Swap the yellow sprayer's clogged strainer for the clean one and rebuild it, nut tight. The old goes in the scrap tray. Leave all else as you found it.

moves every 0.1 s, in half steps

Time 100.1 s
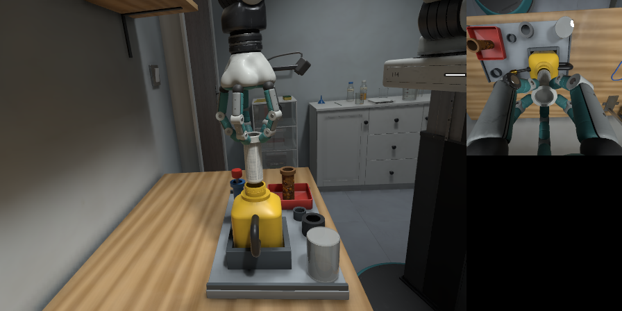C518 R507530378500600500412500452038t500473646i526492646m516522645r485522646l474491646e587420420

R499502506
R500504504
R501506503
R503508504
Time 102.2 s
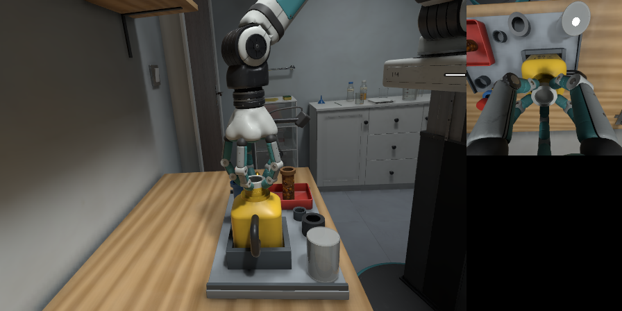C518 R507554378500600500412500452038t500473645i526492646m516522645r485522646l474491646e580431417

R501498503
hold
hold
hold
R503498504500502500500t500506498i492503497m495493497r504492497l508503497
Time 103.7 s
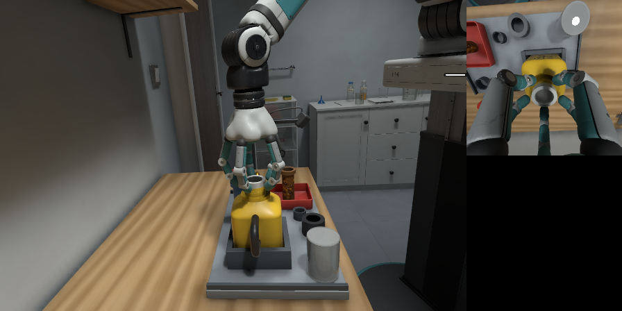C518 R507554378500600500411500454055t500465646i534489647m520529647r479529646l467489647e580431417

R500468504
R499466515500506500500
R495474529500512500500
R490482547500520500500
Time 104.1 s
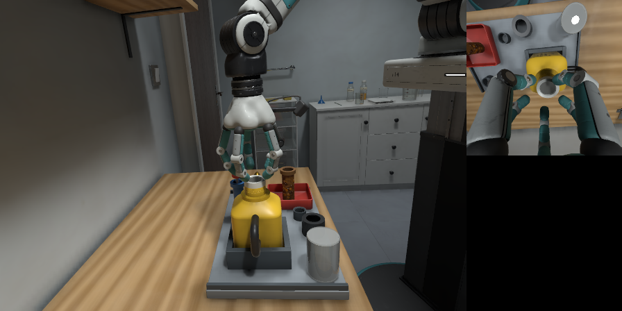C518 R506549381500600500409500458055t500464646i534489647m521529647r479529646l466489647e581427419

R487492563500528500500
R486498573500534500500
R483500574500536500500
R484504572500536500500
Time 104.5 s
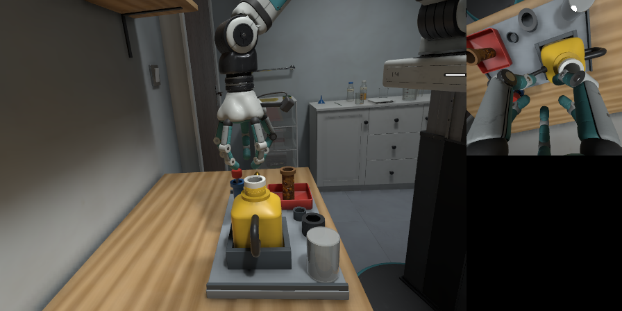C518 R503548393500600500403500476055t500464646i534489647m521529647r479529646l466489647e580425426

R487508572500536500500
R486512573500538500500
R484514572500536500500
R486520569502532501500
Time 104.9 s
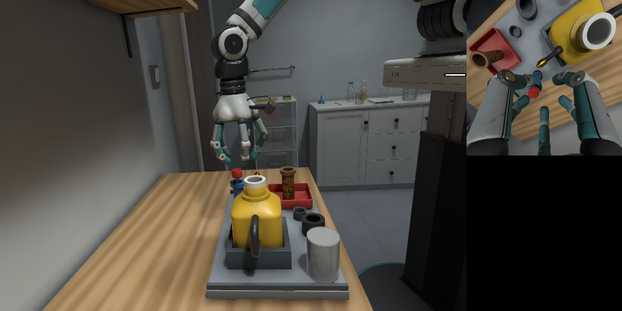C518 R499551410501600500400501507055t500464646i534489647m521529647r479529646l466489647e577426432

R489522559502528501500
R493524541500520500500
R496522522499510502500
R500514509
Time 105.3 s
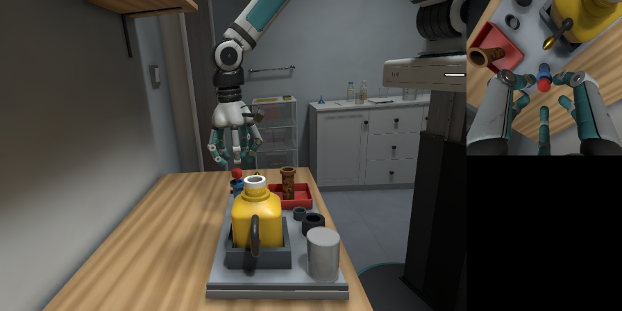C518 R497556419500600500402500522055t500464646i534489647m521529647r479529646l466489647e574429436

R501504503
R502500501500500500500
hold
hold
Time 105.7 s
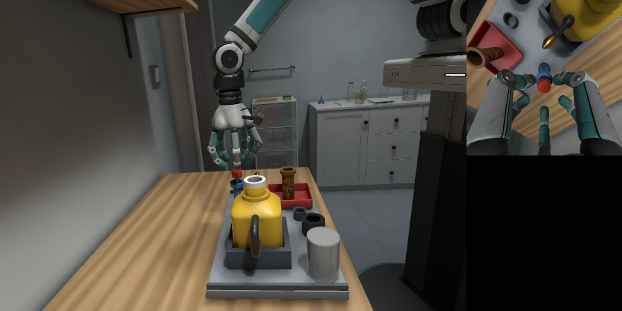C518 R497557419500600500402500522055t500464646i534489647m521529647r479529646l466489647e574429436

hold
hold
R503516504
R503536504
R502550501
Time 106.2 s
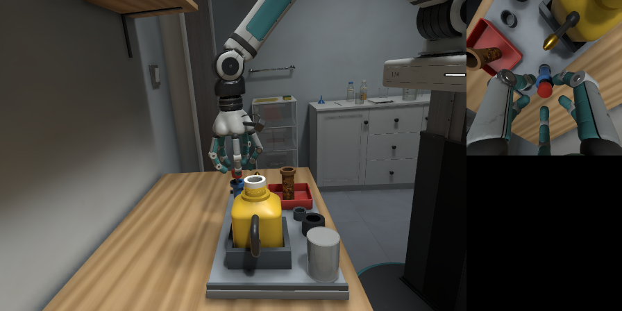C518 R497562419500600500402500522055t500464646i534489647m521529647r479529646l466489647e572431436

R500550500
R504546502
R503536504
R501520503
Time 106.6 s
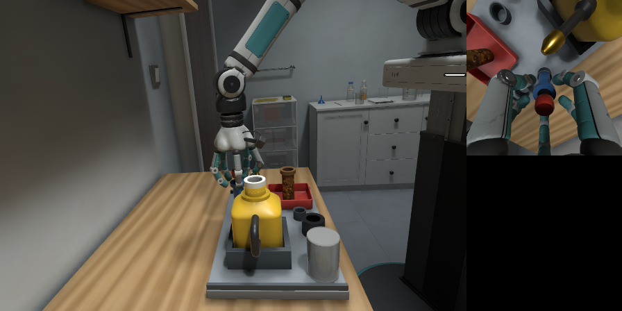C518 R497571419500600500402500522055t500464646i534489647m521529647r479529646l466489647e569438435

R502508501
hold
hold
hold
R501498503500498500500t500501500i498500500m499498500r501499500l502501500
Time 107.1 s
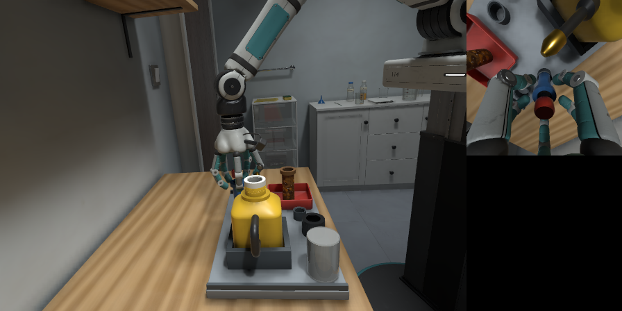C518 R497572419500600500402500522055t500464646i534489647m521529647r479529646l466489647e569438435

R501498503500496500500t500505500i495502500m497496500r503496500l505502500
Rt500508500i491503500m495493500r505493500l508503500
Rt500510500i495502500m497496500r506491500l505502500
Rt500505500i494502500m497496500r503496500l505502500
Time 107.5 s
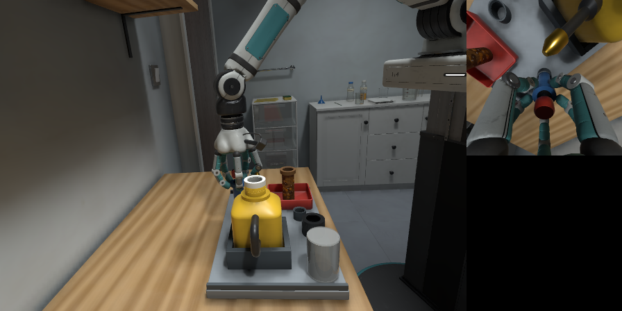C518 R497572419500600500402500520041t500472647i527491647m517524647r483524647l473491647e569438435

Ri498500500m499498500r501498500l502501500
Rt500504498i492502497m496494497r504494497l507502497
R502496501t500509495i486504493m492489493r508488493l514504493
R502482501t500508496i487504494m493490494r507489494l512504494
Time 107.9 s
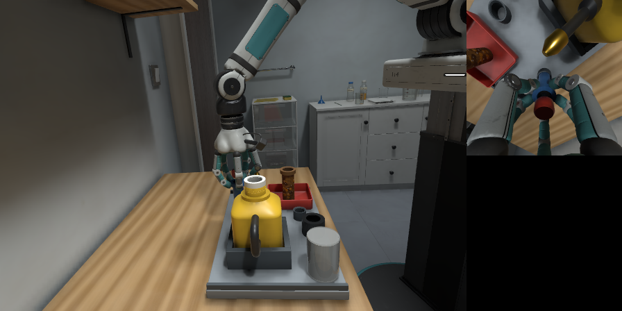C518 R497572419500600500402500520036t500474646i525492646m515521646r485521646l475492646e569438435

R501466503i488504494
R501450503m494491496
R504440502t500508496r507490494l512505494
R504422497500498500500t500509495i486505493m492489494r508488493l514505493
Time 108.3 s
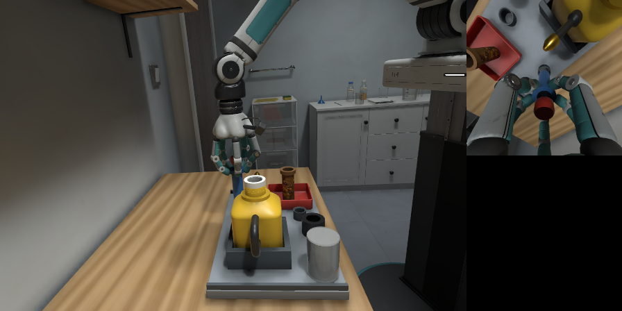C518 R497561419500600500402500520036t500474646i525492646m515521646r485521646l475492646e572432436

R504406491500494500500t500510495i484505492m491487493r509487492l515506492
R507396477500490500500t500511495m491487492r510486492l516506492
R512398463500486500500
R514406449500484500500r509486492
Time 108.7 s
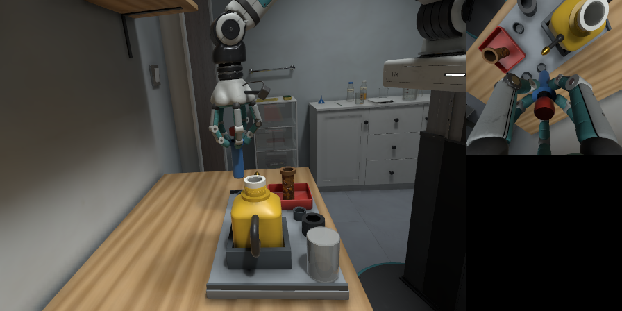C518 R498540413499600500401499512036t500474645i525492646m515521646r485521646l476492646e580421435

R516416436501480498500
R518428424501478498500
R520438414498478499500
R524454407498476499500
